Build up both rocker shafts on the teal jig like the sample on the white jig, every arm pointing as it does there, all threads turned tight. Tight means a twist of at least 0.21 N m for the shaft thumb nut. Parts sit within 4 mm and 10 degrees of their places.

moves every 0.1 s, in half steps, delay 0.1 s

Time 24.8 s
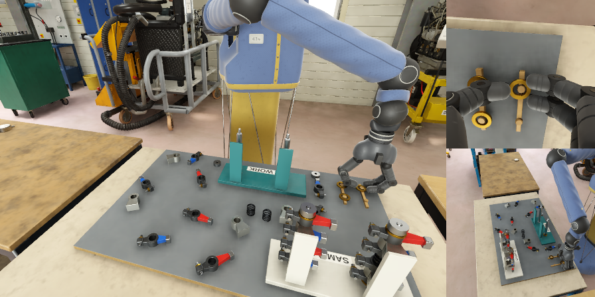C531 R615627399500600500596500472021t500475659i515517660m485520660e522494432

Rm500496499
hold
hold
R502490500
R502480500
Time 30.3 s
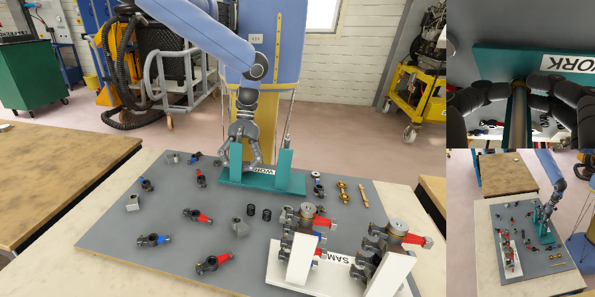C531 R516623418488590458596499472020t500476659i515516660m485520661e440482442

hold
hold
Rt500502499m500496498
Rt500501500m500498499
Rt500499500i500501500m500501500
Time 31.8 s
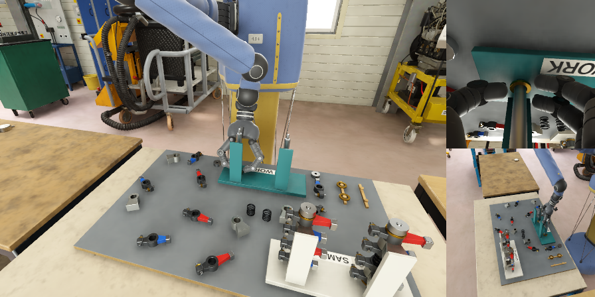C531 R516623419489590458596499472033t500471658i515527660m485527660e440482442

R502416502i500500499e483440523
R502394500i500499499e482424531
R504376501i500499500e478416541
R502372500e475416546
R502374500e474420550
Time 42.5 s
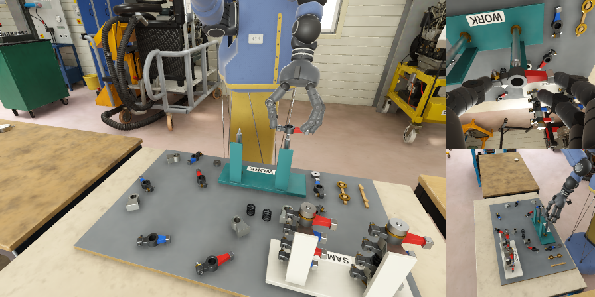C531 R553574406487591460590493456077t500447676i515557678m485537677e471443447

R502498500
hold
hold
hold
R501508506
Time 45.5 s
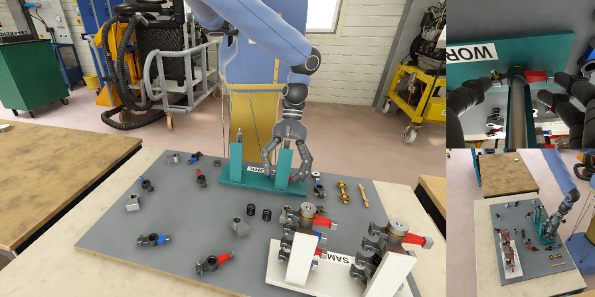C531 R552618407488590459591494460079t500446676i515558678m485537677e479473434

Rt500497500i500504500m500505500
Rt500493500i500508500m500513500
Rt500494500i500505500m500519501
Rt500497500i500501500
Ri500496500
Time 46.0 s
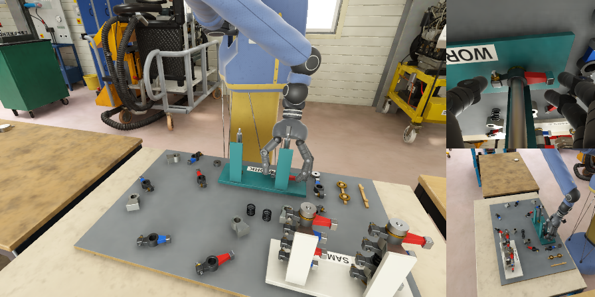C531 R553618407488590459591494460097t500439676i515565678m485552678e479473434

Rt500501500i500494500m500504500
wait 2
Ri500499500m500501500
hold
R500496502
hold
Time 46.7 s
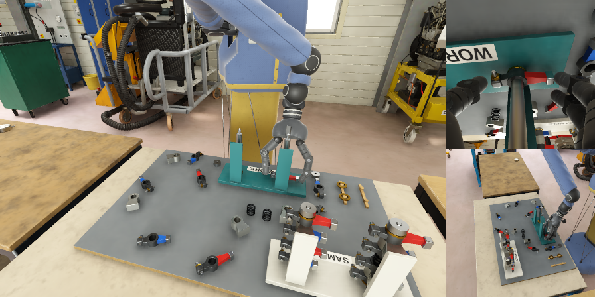C531 R553618407488590459591494460097t500439676i515559678m485558678e479473434

hold
hold
R502474502t500502500i500498500m500498500
R502446502t500507500i500495500m500495500
R502418502t500512500i500491500m500491500e478442520
R500398500500500500500t500513500i500490500m500490500e476428528
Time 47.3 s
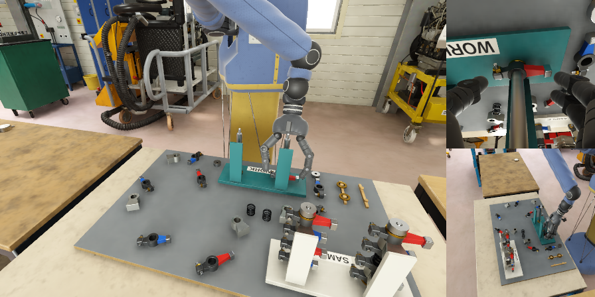C531 R552612407488590459591494460094t500441676i515558678m485557678e477470435

R496386497t500497500i500502500m500502500e467428533
R485388491500498500500e458434537
R462398475500496500500e429442542
R432416461502492500500e404462545
R412438449502490500500e388482544
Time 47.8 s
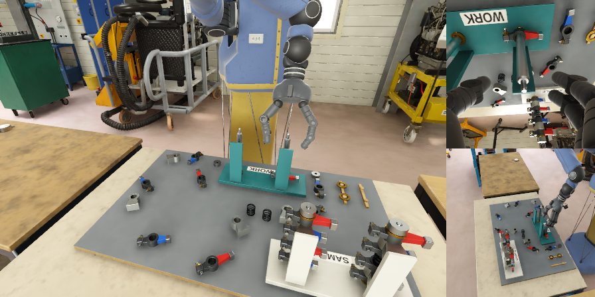C531 R548583404490590458592493462090t500443676i515556678m485555678e466450445

R401458441500488500500m500501500e388502542
R396476436498488502500e388514542
R396488438500488500500e395524541
R394496437500488500500e399530540
R393504439498488502500e407534537
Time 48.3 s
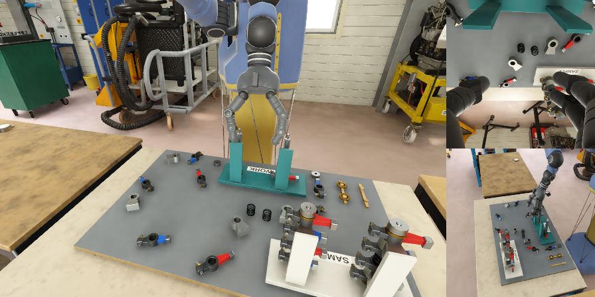C531 R521573387495591458596493473092t500442676i515557678m485556678e435449457

R393514439498488502500e408554534
R395522440500488500500e407578529
R395530440500488500500e419574528
R395536440498488500500e438556525
R401542443498488500500e451548521
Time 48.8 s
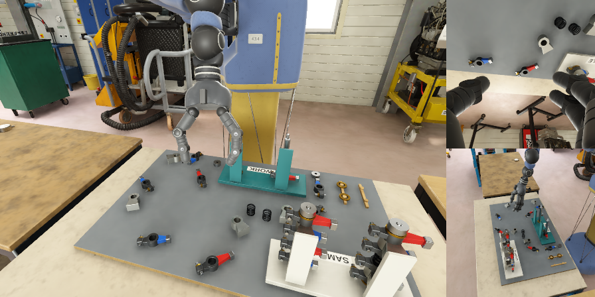C531 R491579369500591459599493485092t500442676i515557678m485557678e411463466

R404552445498490502500e461550515
R412564449498490502500e470556507
R419574452498490500500e478558500
R434584461498492500500e487556493
R450588472
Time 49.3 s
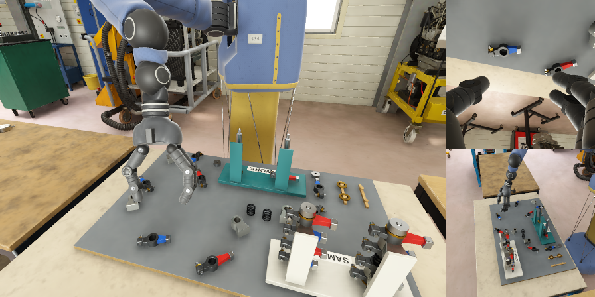C531 R466595353504591459600493495092t500442676i515557678m485557678e401476469

R474576485498498502500e494564489
R493552497e491560494
R502526502e492542499
R504506503498500500500
hold
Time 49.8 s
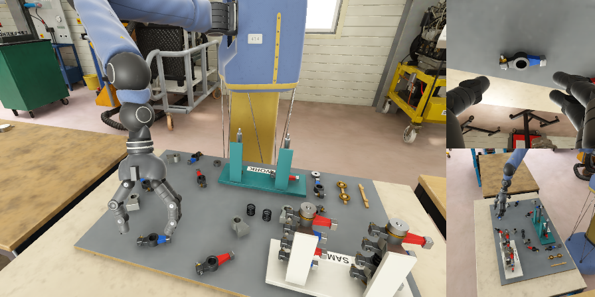C531 R458613348505591458600493498092t500442676i515557678m485557678e399489468

hold
hold
R508520501e501528494
R510540502e500556490
R506546503
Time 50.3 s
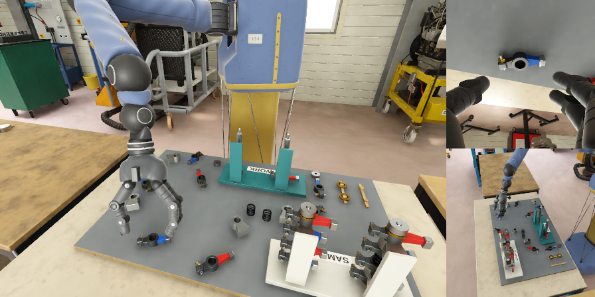C531 R459615348506591458600493498092t500442676i515557678m485557678e399492468

R502534502
R504516503
hold
hold
hold
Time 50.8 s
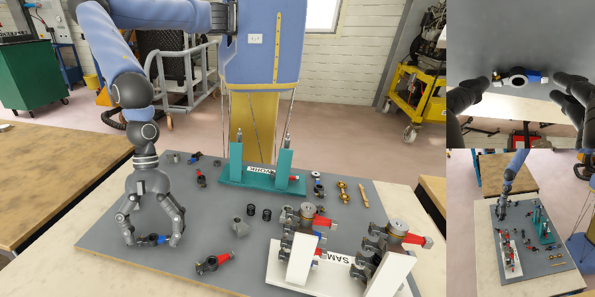C531 R459623348506591458600493498092t500442676i515557678m485557678e399499467

Rt500504500i500496500m500496500
Rt500512500i500488500m500488500
Rt500512500i500488500m500488500
Rt500511500i500489500m500489500
Rt500502500i500499500m500501500
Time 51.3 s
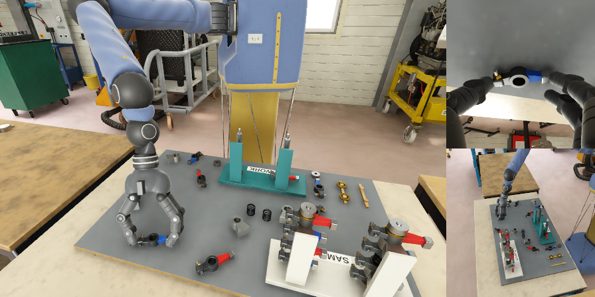C531 R459623348506591458600493498077t500449677i515551678m485546678e399499467

Rt500507499i500494499m500499499
Rt500513498i500488499m500496499
hold
Rt500516498i500483498m500491499
Rt500516498i500482498m500493499
Ri500481498m500494499
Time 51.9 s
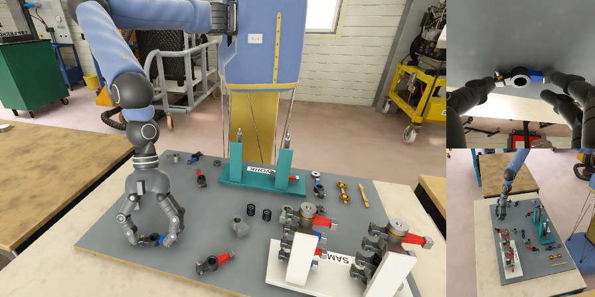C531 R459623348506591458600493498072t500452676i515552678m485541677e399499467

Ri500480498m500497500
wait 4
R502494502
hold
hold
hold
R503476505
R506456509
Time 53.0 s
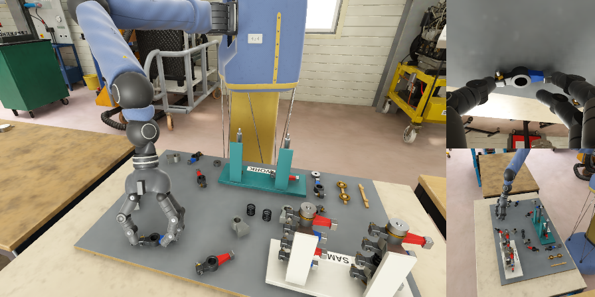C531 R459623348506591458600493498068t500453676i515552678m485535677e399499467

R520442524500504500500
R537434542500508500500e496466509
R552428559500510500500
R562426571502512500500
R567430576502514500500
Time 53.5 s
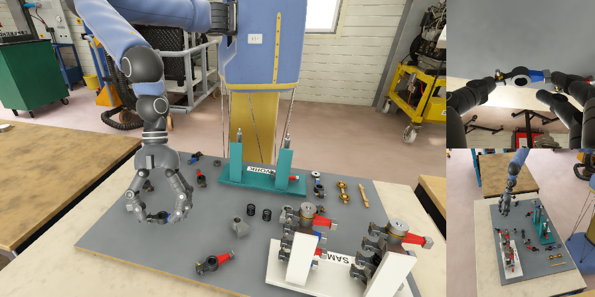C531 R466608357504590457599493493068t500453676i515552678m485535677e396491470

R567434576502514500500e511464498
R569436578502514500500e518458493
R571438578502514500500e523462488
R572440581502514500500e529458485
R572442583502516500500
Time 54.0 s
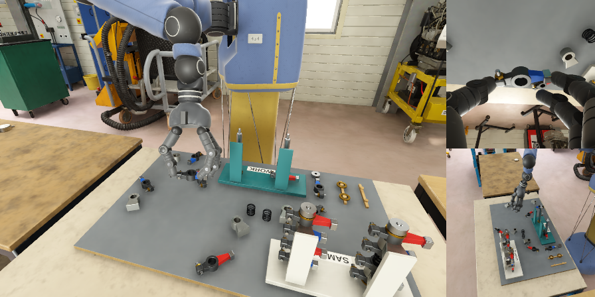C531 R483591378498590457598493480068t500453676i515552678m485535677e399480471

R574444583502516500500
R572446583502516500500e548454474
R575448585502516500500e559448470
R577454586502514500500e569442470
R571464578502514500500e581416479
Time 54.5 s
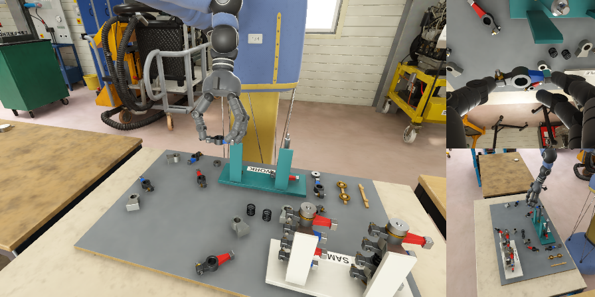C531 R502577401492590458594492466068t500453676i515552678m485535677e411466465

R564474571502514500500e594394489
R547492554502510500500e571428491
R527508531e537480489
R512510514502502500500
R503502505
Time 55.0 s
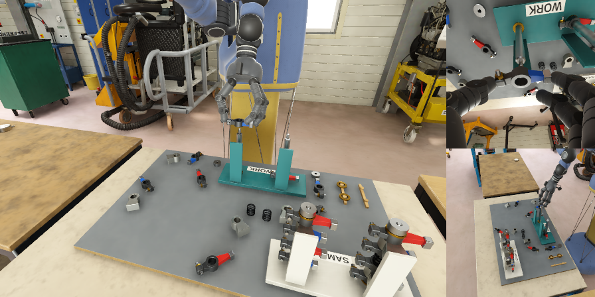C531 R515573417487590459590493457068t500453676i515552678m485535677e431447461

hold
hold
hold
hold
R504498503
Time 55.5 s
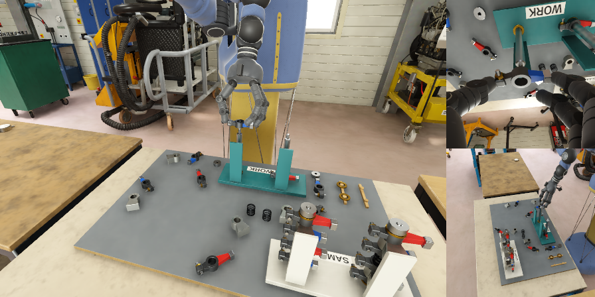C531 R515574418487590459590493456068t500453676i515552678m485535677e432446460

R504498503
hold
hold
R502508500500500498500
R502520500
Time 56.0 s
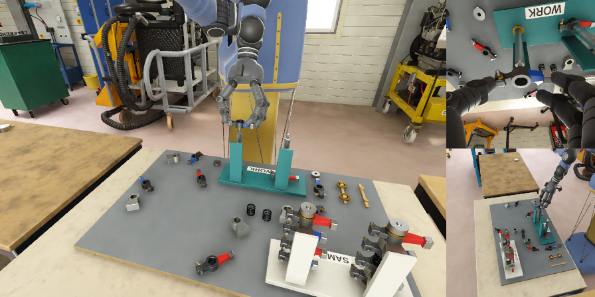C531 R515574418487590459590493456068t500453676i515552678m485535677e432447460

R500522500
R502518502
R504516503
R504516503
R501522504
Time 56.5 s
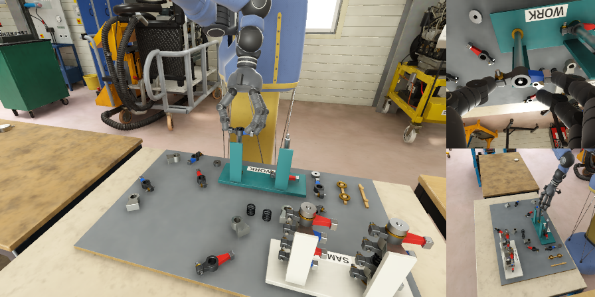C531 R515581417488591460590493456068t500453676i515552678m485535677e432451457

R502534502e498526487
R504548503e501534482
R504560503e502546478
R504566503e502552476
R503566505e502554476
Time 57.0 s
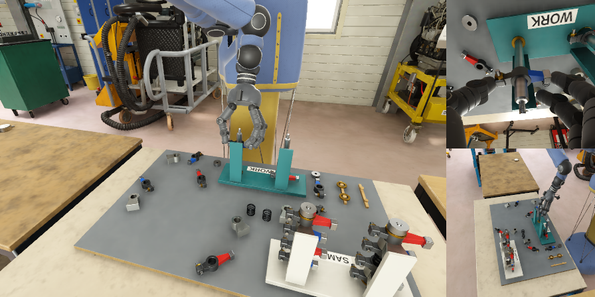C531 R515594417488591460590493456068t500453676i515552678m485535677e434459452

R503564505e502554478
R503566505e502554480
R503562505500498498500e497552485
R503552505500496498500
R503538505500496500500
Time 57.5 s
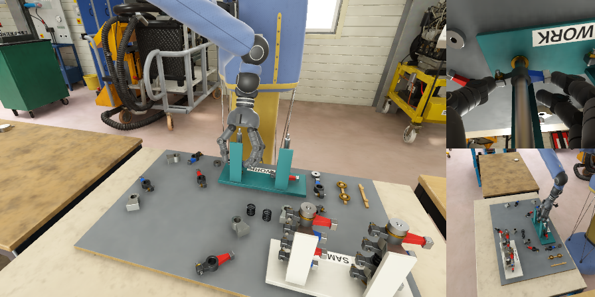C531 R515613417488591460590492457068t500453676i515552678m485535677e437472446

R504522503500496500500
R504508503
hold
hold
R504498503t500507499i500490499
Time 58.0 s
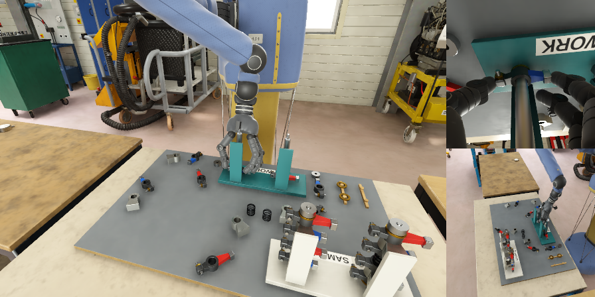C531 R515618417489591460591492459068t500453676i515552678m485535677e437478445

Rt500499500i500499500
Rt500498500i500501500m500502500
Rt500497500i500503500m500503500
Rt500497500i500504500m500505500
Rt500494500i500507500m500512501
Rt500495500i500505500m500516501
Rt500497500i500501500
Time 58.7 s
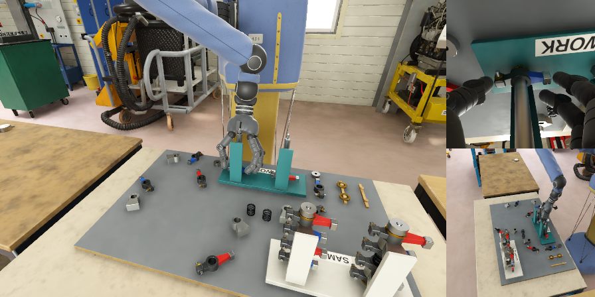C531 R515618417490591460591492459081t500447676i515558678m485542677e437478445

Ri500496500
Ri500494500
R502490502
R502476502
R502468502i500499500
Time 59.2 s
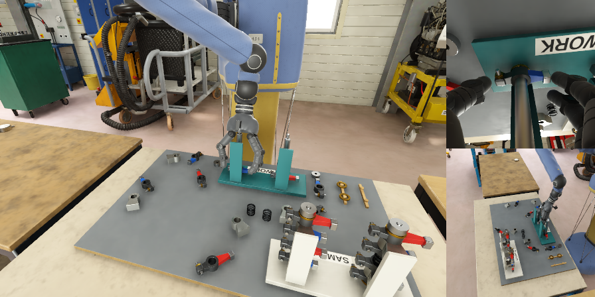C531 R515616417490591460591492459086t500445676i515555678m485553678e436477445

R502468502
R502478502
R502488500
hold
hold
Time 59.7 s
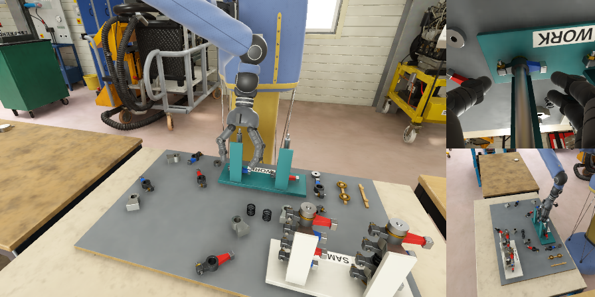C531 R515611417490591460591492459086t500445676i515554678m485553678e435474447

hold
hold
hold
R502498502
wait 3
R502474502t500509500i500492500m500491500e494480509
R502446502t500512500i500488500m500488500
R504420503t500512500i500488500m500488500
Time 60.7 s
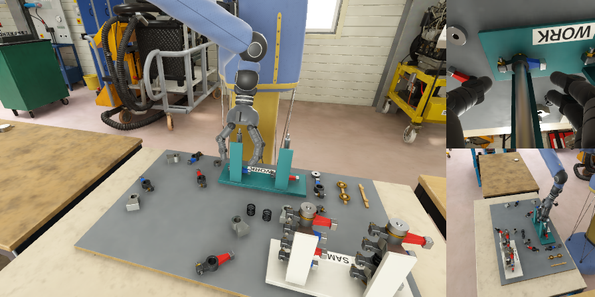C531 R515608417490591460591492459079t500449676i515551678m485549678e435471447

R502400502t500512500i500488500m500488500e481438535
R500384500t500512500i500488500m500488500e479422545
R502382502t500512500i500488500m500488500
R499396504t500502500i500498500m500499500
R493420507502504500500t500506499i500494499m500495500
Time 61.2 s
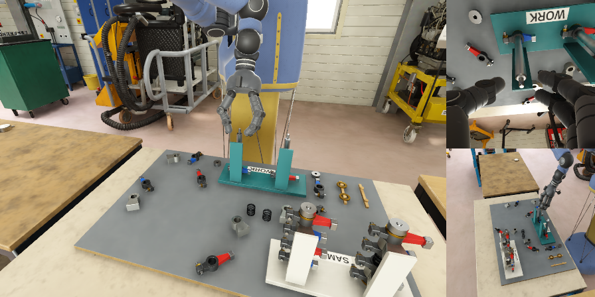C531 R515579418490591459591492459043t500467677i515533678m485532678e430453458

R473452515502514500500t500501500i500499500m500500501e480470531
R450482525504520503500t500507499i500494499m500494500e488462532
R430512538506528501500t500501500i500498500m500498500e482470533
R416536547506534501500t500504499i500497499m500496499e465502524
R409554552506536501500t500499501i500499501m500499500e453532513
